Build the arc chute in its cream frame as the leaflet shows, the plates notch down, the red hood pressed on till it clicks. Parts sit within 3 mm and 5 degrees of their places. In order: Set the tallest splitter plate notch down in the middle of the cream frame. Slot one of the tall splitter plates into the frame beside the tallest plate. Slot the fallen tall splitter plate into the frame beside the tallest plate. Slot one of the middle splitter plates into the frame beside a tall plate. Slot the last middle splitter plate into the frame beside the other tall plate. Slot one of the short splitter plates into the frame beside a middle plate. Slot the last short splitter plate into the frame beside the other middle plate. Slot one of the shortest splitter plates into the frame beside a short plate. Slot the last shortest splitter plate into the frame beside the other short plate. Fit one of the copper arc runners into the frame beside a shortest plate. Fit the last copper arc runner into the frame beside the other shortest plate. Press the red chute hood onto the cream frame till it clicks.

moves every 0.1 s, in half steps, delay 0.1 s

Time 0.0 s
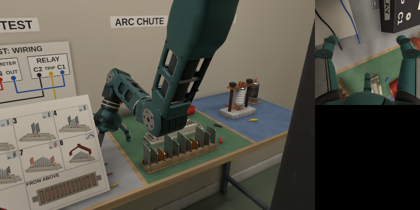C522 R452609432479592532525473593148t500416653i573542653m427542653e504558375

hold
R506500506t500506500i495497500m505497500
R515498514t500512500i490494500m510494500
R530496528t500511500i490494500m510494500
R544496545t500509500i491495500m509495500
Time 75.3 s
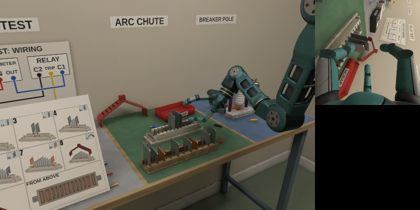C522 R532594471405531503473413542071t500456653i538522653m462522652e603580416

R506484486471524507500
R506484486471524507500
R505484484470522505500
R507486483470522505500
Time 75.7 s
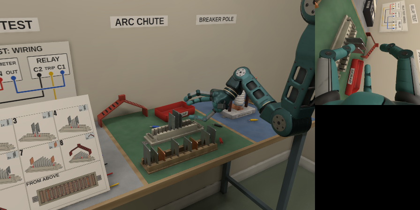C522 R534590468405527514487423562071t500456653i538522653m462522652e605580411

R507488483468520506500
R507490483468520504500
R507488483468518504500
R507488483468518504500
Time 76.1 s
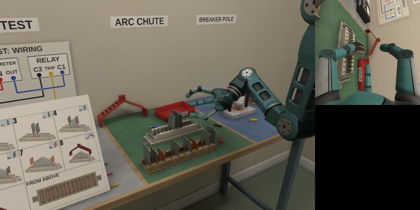C522 R535588465407529522500439579071t500456653i538522653m462522652e606581406

R507488483465516503500
R507488483465516503500
R509488482465516501500
R510486484466514500500
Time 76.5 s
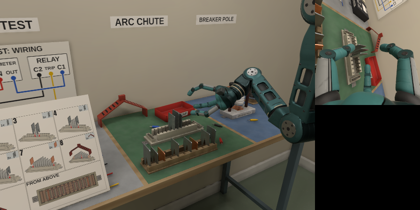C522 R537585461409533526512461591071t500456653i538522653m462522652e608581402

R510486484466514500500
R508486485464514499500
R508486485464512499500
R508484487464512499500
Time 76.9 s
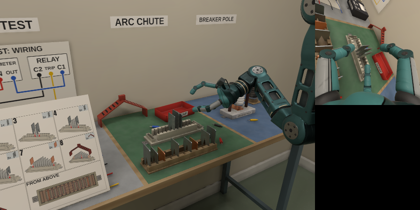C522 R539582458412540527523485596071t500456653i538522653m462522652e608581400

R508486487463512497500
R508486487463510495500
R510486486465508494500
R510486486465508494500
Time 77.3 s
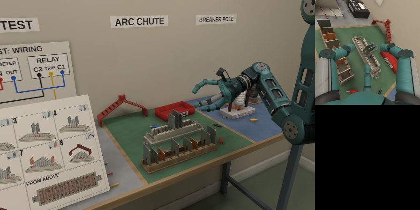C522 R541580455416549522531510595071t500456653i538522653m462522652e608581400

R511488488465508494500
R509488489464508492500
R509488489463508491500
R510488491463506491500
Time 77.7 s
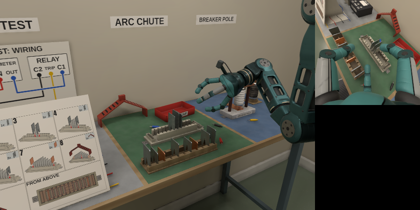C522 R543577452419557513537532587071t500456653i538522653m462522652e607581402

R510490491463506491500
R510492491463506489500
R510494491465506488500
R510494491465504488500
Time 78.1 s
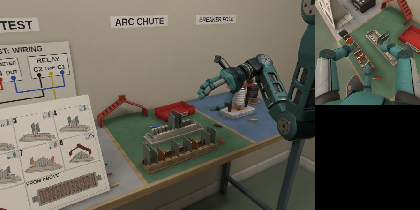C522 R545575449424565500544551574071t500456653i538522653m462522652e607581406

R510494493465504488500
R510494493464504486500
R508496493464506486500
R508496493466504486500
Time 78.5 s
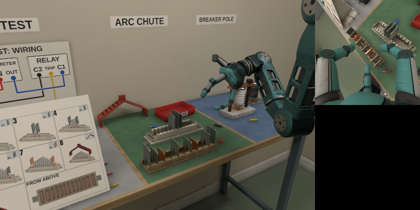C522 R548574447430570485551564557071t500456653i538522653m462522652e606580411

R509496495469504487500
R507498496474504489500
R505498496479502492500
R505498496486502494500
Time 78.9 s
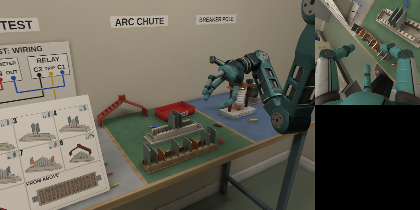C522 R549573445436571471559570540071t500456653i538522653m462522652e606580414

R503498497492502496500
hold
hold
R500500500500500500500
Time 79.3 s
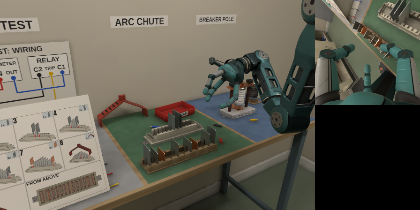C522 R550573445438571467562571534071t500456653i538522653m462522652e606580415

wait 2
R498510501e499508503
R498524501e499524503
R500540500e500538500
R500552500e501544497
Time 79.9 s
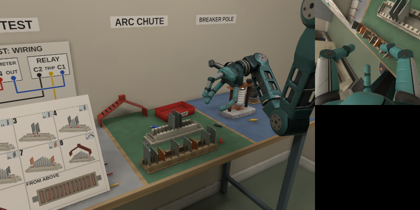C522 R550577445438571466562571534071t500456653i538522653m462522652e605582415

R500556500e501546496
R500548500e500544500
R500542500e501542502
R500540500e499542503
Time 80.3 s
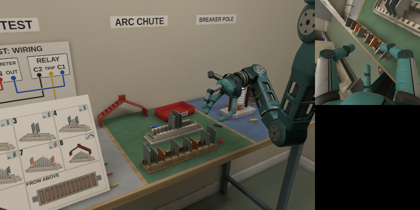C522 R550587445438571466562571534071t500456653i538522653m462522652e606592414

R500534500e500542506
R500518500e499530509
hold
hold
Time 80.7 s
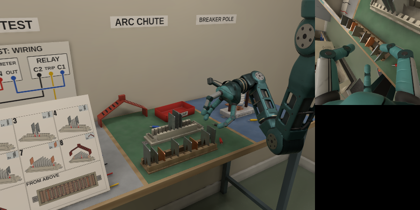C522 R550593445438571467562571534071t500456653i538522653m462522652e605600415

hold
hold
R505490494
R508476491
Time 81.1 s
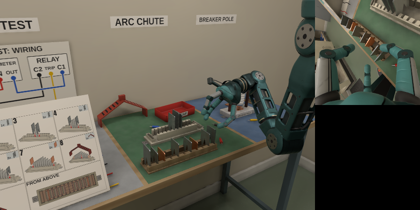C522 R550593445438571467562571534071t500456653i538522653m462522652e605600415

R509456495
R503448503
R491468518497498499500
R479500527
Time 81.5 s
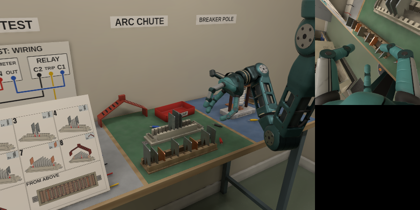C522 R551584444438571467562571534071t500456653i538522653m462522652e605599419

R484538516
R497564497
R507570483
R511560482
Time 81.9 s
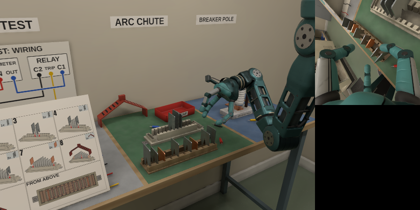C522 R549593446438571465562571534071t500456653i538522653m462522652e605599419

R507544489
R501530497
hold
R500504500
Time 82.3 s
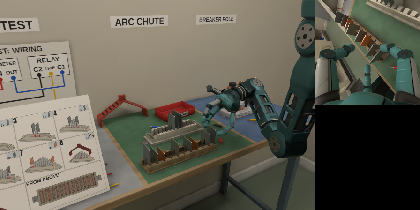C522 R550601445438571465562571534071t500456653i538522653m462522652e606600411

hold
hold
R501502502t500506500i495497500m505497500
Rt500511500i490494500m510494500
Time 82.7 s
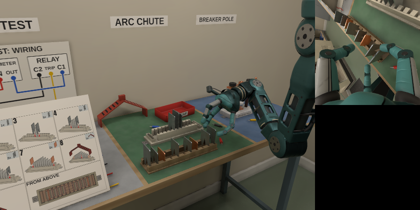C522 R550601444438571465562571534071t500456653i538522653m462522652e606600411

R501502502t500506500i496498500m504498500
Rt500504499i494497499m506497499
Rt500506498i490494497m509495497
Rt500508497i488493496m512493496
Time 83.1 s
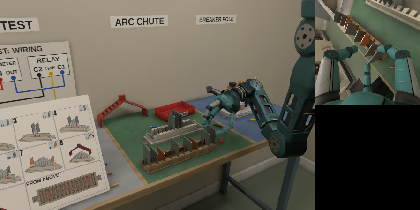C522 R550602445438571465562571534056t500465652i532519653m468518652e606600411

Rt500506498
R500498500
R500488500
R500474500
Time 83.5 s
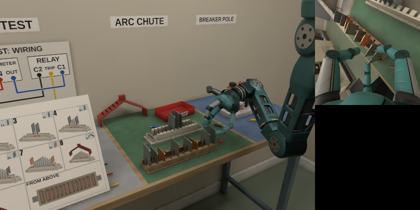C522 R550601445438571465562571534050t500471650i531518652m469518652e606600411

R497456503
R489444512
R470446532
R450456555
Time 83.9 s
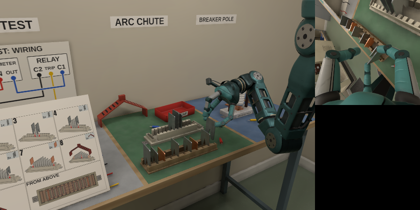C522 R549592447438571466562571534050t500472650i531518652m469518652e605600416

R436478570
R431496574
R434508571
R441514567
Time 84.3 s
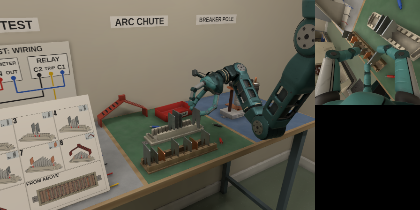C522 R536588461439571465562571534050t500472650i531518652m469518652e599595432

R452514555
R463512543
R474508531
R485506519
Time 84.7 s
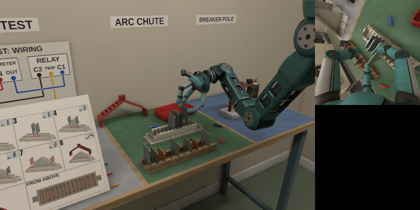C522 R526591472439571465562571534050t500472650i531518652m469518652e593590441

R494504508
hold
hold
hold
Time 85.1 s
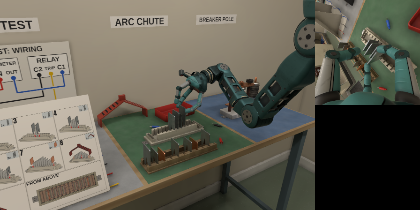C522 R525591474438571465562571534050t500472650i531518652m469518652e592589443

hold
hold
hold
R500502500
R501506502
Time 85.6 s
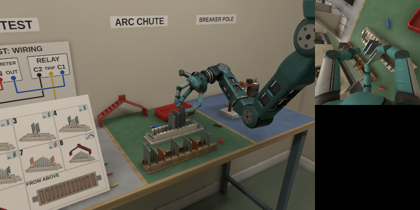C522 R525591474438571465562571534050t500472650i531518652m469518652e592589443

R501512502
R500516500m510494497
R500522500t500499501i492495498m508495498
R502524499t500495502i496498500m504498500
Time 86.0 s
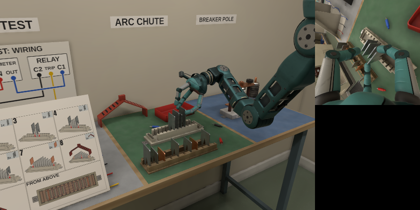C522 R525594474438571465562571534050t500472650i531518652m469518652e593590442

R502524499t500494502i499500500m501499500
R500520500t500495502
R500514500t500497501
R500510500m502499500
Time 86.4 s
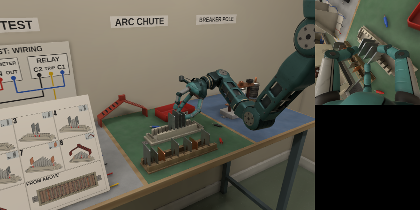C522 R525599474438571465562571534055t500466652i532518653m468518653e593591441

R500506500
hold
Ri497498500m503498500
Rm503498499
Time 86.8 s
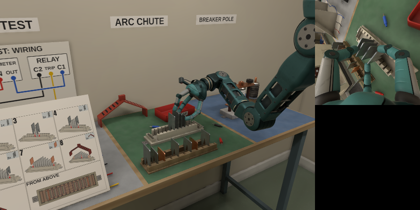C522 R525600474438571465562571534056t500465653i532519653m468518653e593591440

Rt500497500i500500499m500500499
Rt500495500i502501499m498501499
Rm497502499
hold
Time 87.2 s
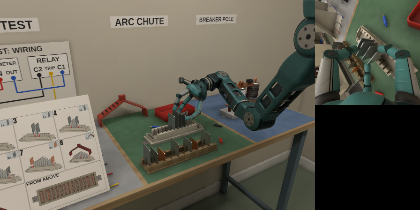C522 R525600474438571465562571534059t500462653i533519652m468519652e593591440

R500498500t500498500i502501500m497502500
R500488500t500496500i504503500m496503501
R499474496t500496500
R490456482
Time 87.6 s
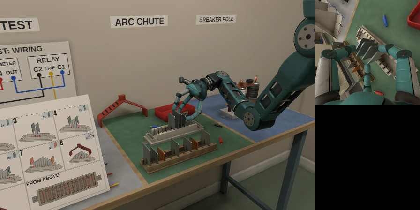C522 R525599474438571465562571534066t500459653i535520652m464521652e593591441

R480442462
R468446437
R457458417
R450474407
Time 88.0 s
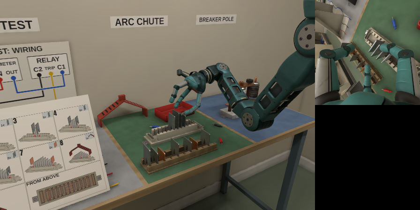C522 R521589466438571466562570534071t500456652i538522652m462522653e591591439

R449484405500500500500
R449496405
R447502405500500500500
R448508407
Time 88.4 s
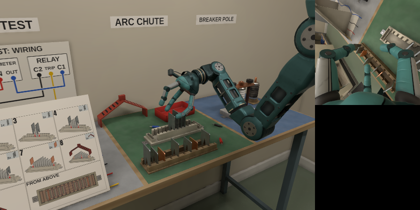C522 R510585447439571466563570534071t500456652i538522652m462522653e588594429

R448512407500500500500
R448518407
R448524409
R453532418
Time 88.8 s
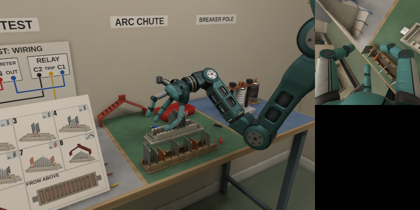C522 R499588427439572466563569535071t500456652i538522652m462522653e587597419

R457538430
R469544449
R482546470500500500500
R492538488
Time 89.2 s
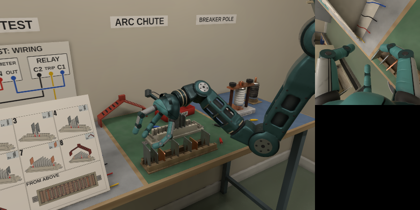C522 R490595412439572466563569535071t500456652i538522652m462522653e588598412

R497524497
R500510500
hold
hold
